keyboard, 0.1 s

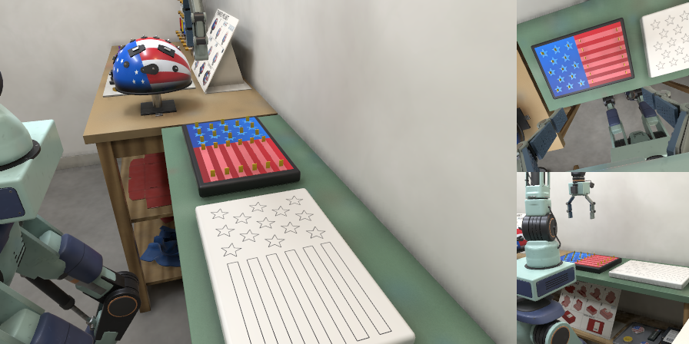R -131 158 783, 0 100 0, 27 0 -96, 135. Base. Camera 442, -1 50 87, 100 1 0

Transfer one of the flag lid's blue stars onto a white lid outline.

> a2 f16 w11 x40
